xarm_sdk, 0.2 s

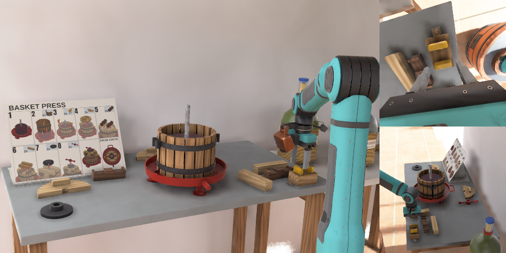R 532 -342 84, 0 0 -100, -99 14 0, 64. Base. Camera -640 972 660, 80 -55 -26, -56 -83 4
arm.set_servo_cartesian([531.9, -342.4, 83.8, -180.0, 0.0, -98.3])
arm.set_gripper_position(496)
base.move(0.0, 0.0, 0.0)

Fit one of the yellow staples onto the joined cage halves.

arm.set_servo_cartesian([531.9, -342.7, 60.4, -179.9, 0.0, -98.3])
base.move(0.0, 0.2, 0.0)
